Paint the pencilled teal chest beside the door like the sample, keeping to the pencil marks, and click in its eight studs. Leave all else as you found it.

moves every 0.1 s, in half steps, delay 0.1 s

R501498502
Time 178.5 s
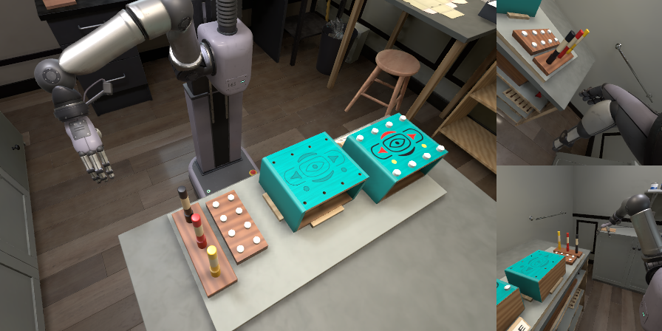C554 R421632350500600500548500412081t513490603i518589604m503590605r489590602e461573417

B505498501
B516492504
B530485507
B538481509
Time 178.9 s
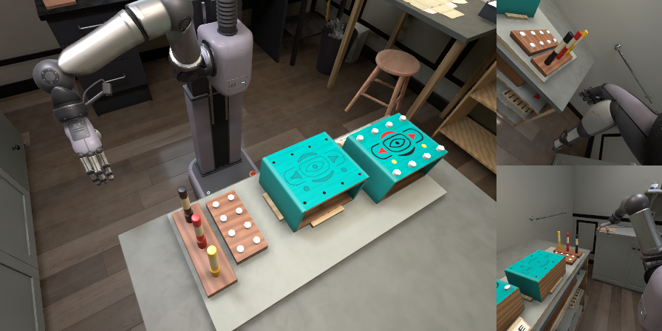C554 R422631346500600499548500412081t513490603i518589604m503590605r489590602e461573414

B536482508
B524488505
hold
hold
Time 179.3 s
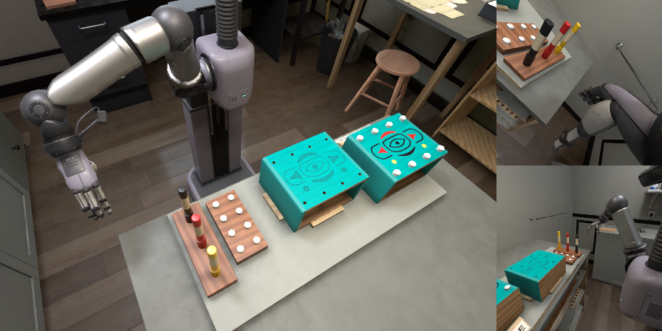C554 R425633327500600501550501413081t513490603i518589604m503590605r489590602e464573398

hold
hold
hold
hold
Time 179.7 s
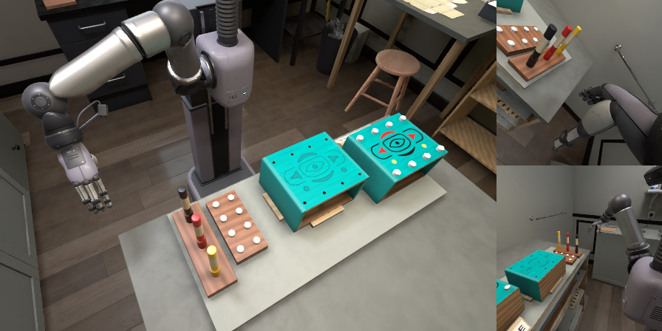C554 R425632331500600500550500413081t513490603i518589604m503590605r489590602e464573398

hold
hold
hold
hold
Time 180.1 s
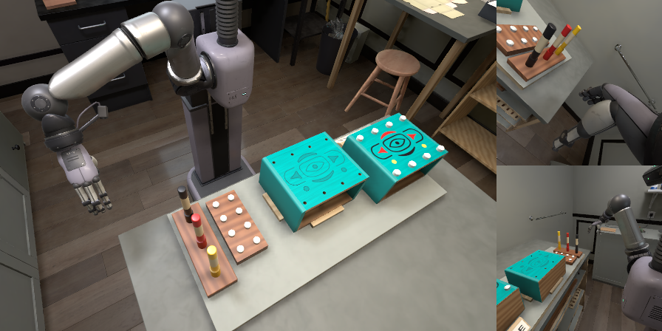C554 R425632330500600500550500413081t513490603i518589604m503590605r489590602e464573398

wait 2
Ri501500500r500487501
Ri502500500m501500500r500463494
Rm502500500r502448471
Rr502460456
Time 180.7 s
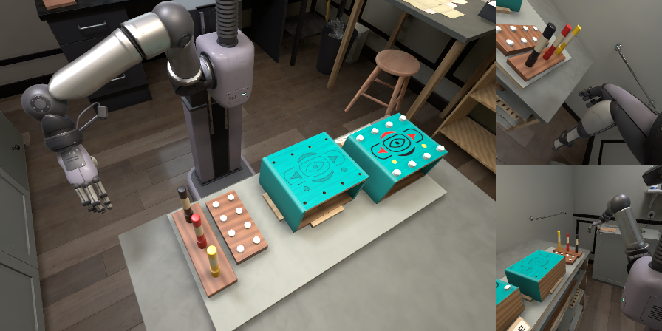C554 R425632330500600500550500413081t513490603i519589604m504590605r489573603e464573398

Rr502483464
Rr501496483
Rr500499494
Rr500500496
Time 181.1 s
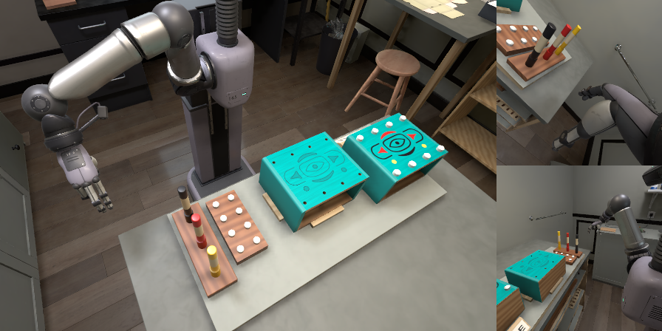C554 R425632330500600500550500413081t513489603i520589604m505590605r491534560e464573398

R501482502
R501460502
R501424502
R502396503e498490515
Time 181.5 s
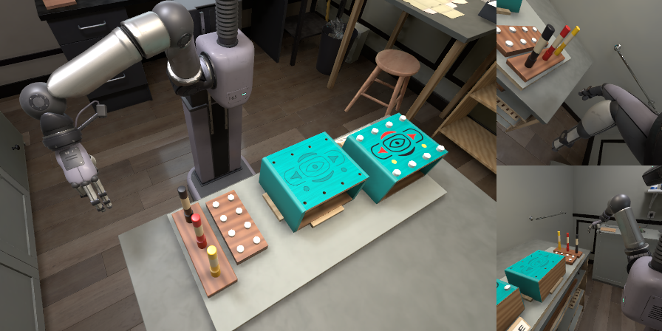C554 R425630330500600500550500413081t513489603i520589604m505590605r491534556e464573399

R502376503e492492514
R502368503e486492511
R501382502e481494507
R501406502e479496504
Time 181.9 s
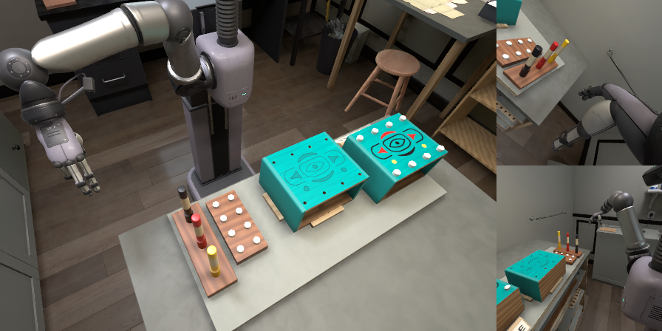C554 R425612330500600500550500413081t513489603i520589604m505590605r491534556e463571401

R501440502
hold
hold
hold
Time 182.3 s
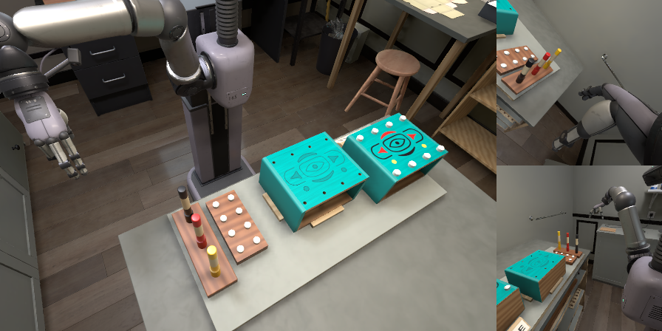C554 R425600330500600500550500413081t513489603i520589604m505590605r491534556e460571402

hold
hold
hold
R504496502
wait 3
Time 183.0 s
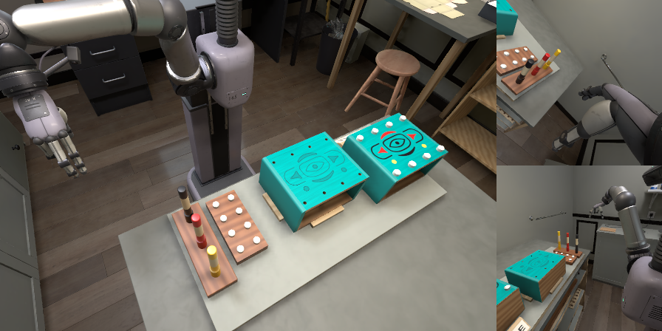C554 R425599330500600500550500413081t513489603i520589604m505590605r491534556e460571402

hold
R505498501
R521498499500498500500
R551498492498494501500e517494516
R595496487498490504500e530486531
R636494485497486507500e544482548
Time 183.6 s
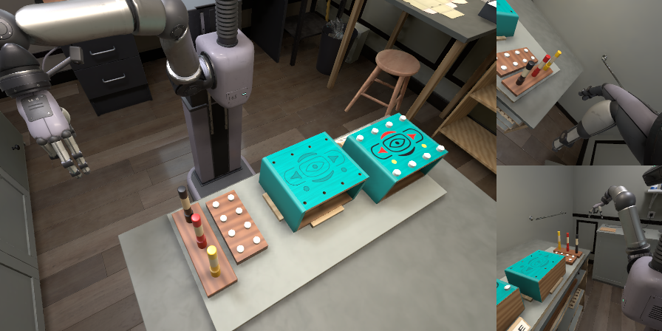C554 R428599329500600500551500414081t513489603i520589604m505590605r491534556e461571402

R668494491496484509500e553480559
R680496500494480513500e556484564
R671500508493480516500e552488562
R640502515495484515500e541492552
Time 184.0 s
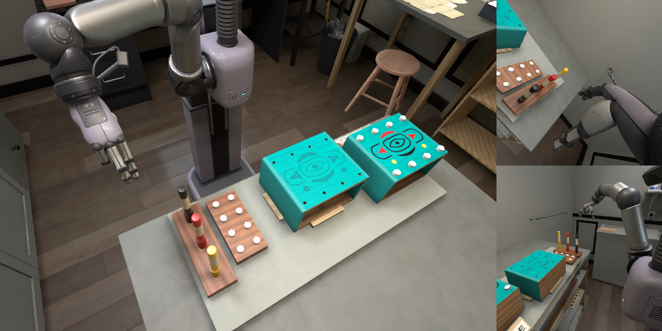C554 R448599327496600498557501418081t513489603i520589604m505590605r491534556e469568411

R594504513496490509500e527496537
R550502509
R519500505498498501500
hold
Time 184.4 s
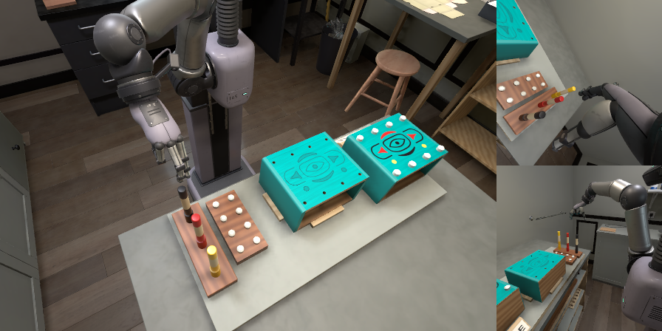C554 R470599328489599495563503423081t513489603i520589604m505590605r491534556e475567418

hold
R501516502t500505501i500492501m500495500
R501538502t500512501i500485501m500488500
R501572502498498501500t500512501i500486501m500488500
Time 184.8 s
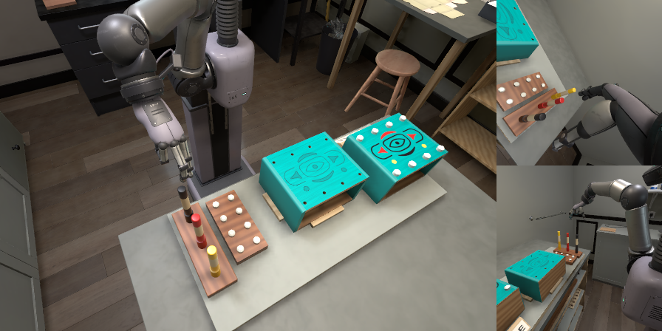C554 R471599328489599495564503423081t513490603i520589604m505589605r491534556e475567418

R501596502t500512500i500489500m500488500
R502594503t500512500i500489500m500488500
R502576503t500512500i500490500m500488500e506502499
R502546503t500511500i500496500m500489500
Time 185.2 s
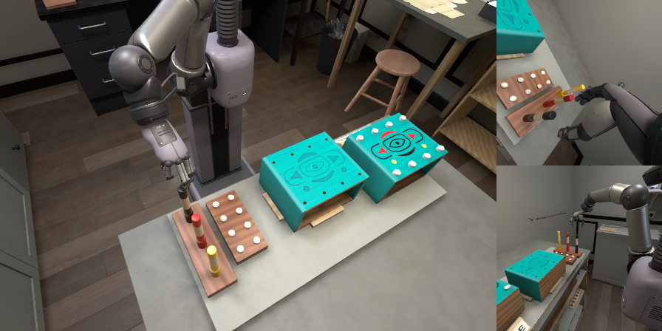C554 R470613328489599494564503423053t513506605i520569606m505573605r491534556e475567419

Rt500504500i500496500m500495500
Rt500503500m500496500
R501502502t500502499i500496499m500498499
Rt501513497i500492498m500493498r500500498
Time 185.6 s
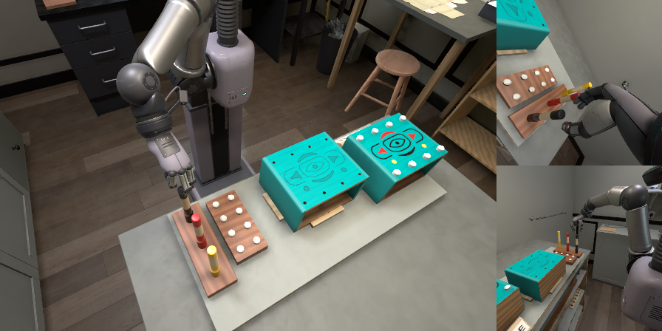C554 R471619329489599494564503423036t513515605i520563606m505563605r491534556e476567419

Rt500503500i500498500m500498500r500500499
Rt500498501i500502501m500501501r500500501
Rr500500501
hold
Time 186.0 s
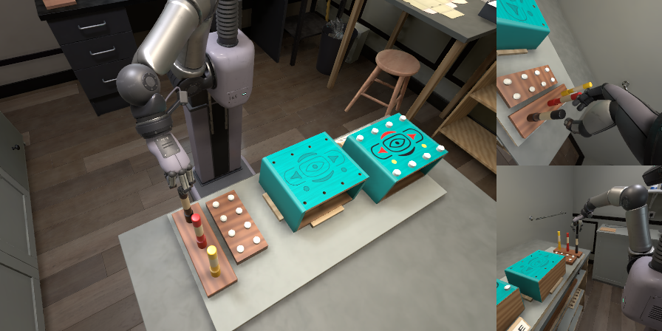C554 R470619329488599494564503423027t513520604i520559605m505560605r491534555e476567419

Rm500501500
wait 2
R504498500
R511502495504496502500
R528508488508492505500e494504478
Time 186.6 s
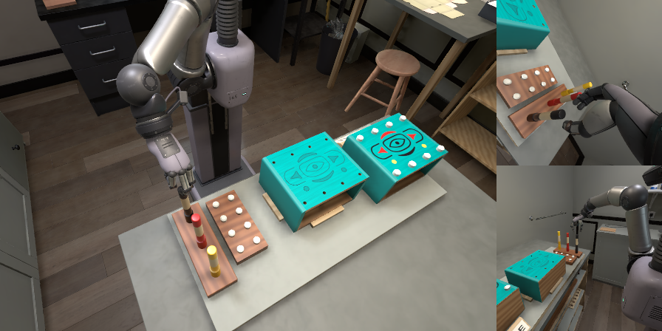C554 R471619328488599494564503423032t513517605i520561606m505562605r491534556e476567419

R546514476512486509500e486508462
R567516464515480512500e479512447
R580516454515478512500e477520432
R588510444512478512500e473528421
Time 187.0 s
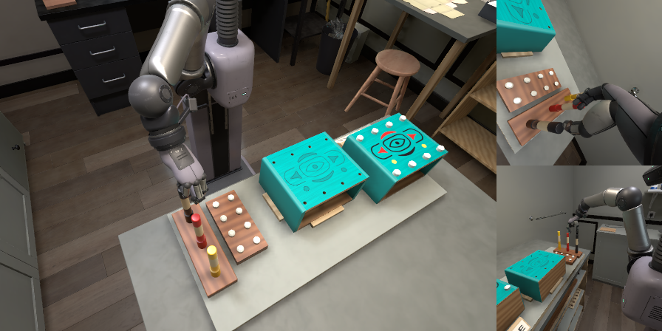C554 R478622324484599500570511430032t513517605i520561606m505562605r491534556e475568413

R588500437508482509500e467534415
R579486430501488506500e463542412
R560472426496498500500e459546415
R537460423489508493500e459550422
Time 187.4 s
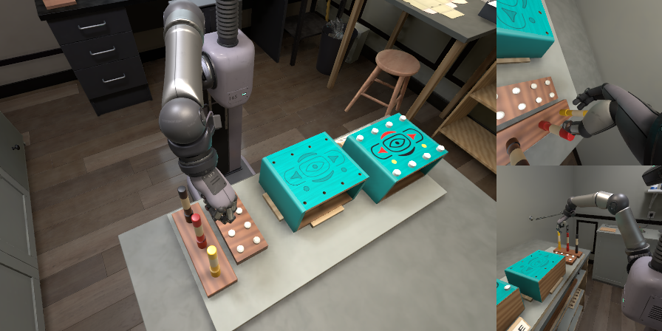C554 R492622314478598503576519438032t513517605i520561606m505562605r491534556e470573400

R512452424485516488500e460550431
R489450429484522486500e462546441
R474454438486526485500e466540453
R468462452488524488500e474532465
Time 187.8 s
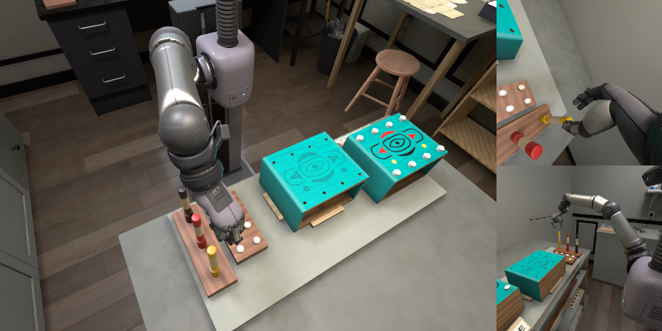C554 R494615301484599497571510430032t513517605i520561606m505562605r491534556e463581388

R475474466492518491500e482522478
R485484483e490512487
Re495504496
R498496501499502498500
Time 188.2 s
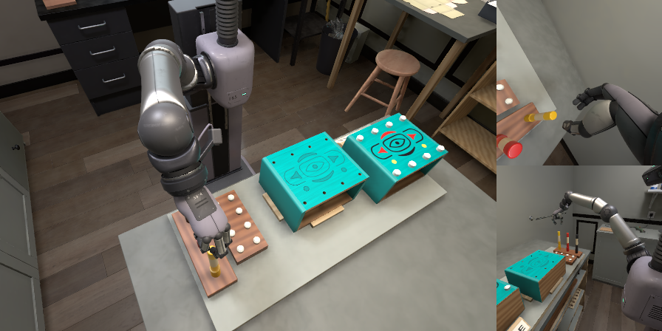C554 R490611295488599495564504424032t513517605i520561606m505562605r491534556e460586383

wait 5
R502496503
R500496504
hold
hold
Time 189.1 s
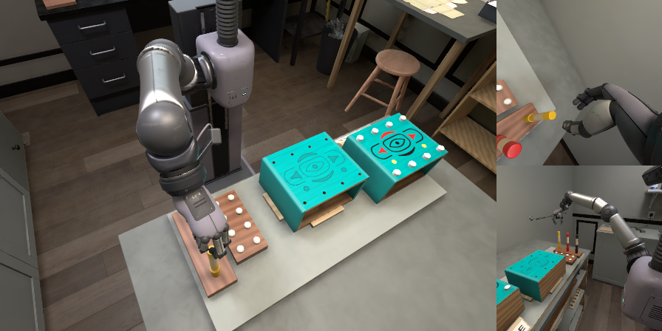C554 R490611295489599495564503423032t513517605i520561606m505562605r491534556e460586383

hold
R502498503
Re493504497
Re484510493
Re475514490
Re473516486
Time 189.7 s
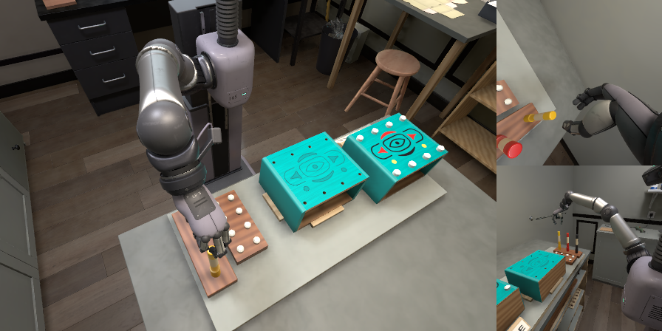C554 R490611295489599495564503423032t513517605i520561606m505562605r491534556e459586383

Re472518484
Re473522483
Re476524484
Re481524484
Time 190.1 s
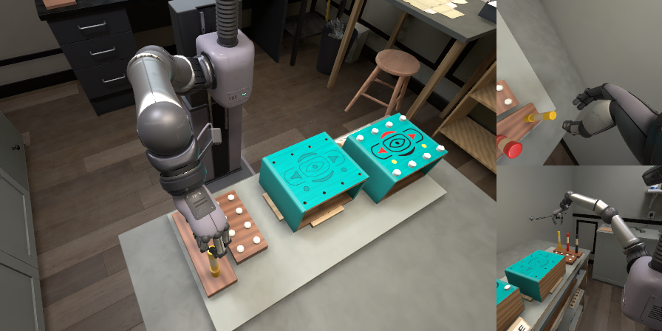C554 R490611295489599495564503423032t513517605i520561606m505562605r491534556e454589381

Re482526483
Re485526483
Re487528482
Re490530483
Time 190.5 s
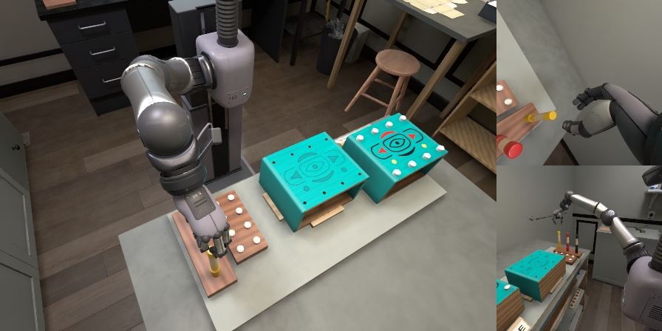C554 R490611295489599495564503423032t513517605i520561606m505562605r491534556e451593378

Re494530483
Re496530482
Re498530482
Re501530483
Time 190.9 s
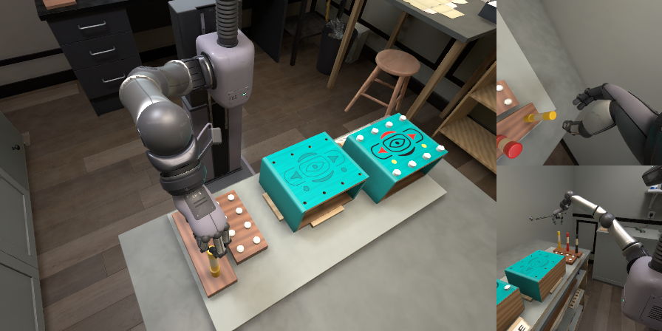C554 R490611295489599495564503423032t513517605i520561606m505562605r491534556e450598375

hold
Re504518491
hold
hold
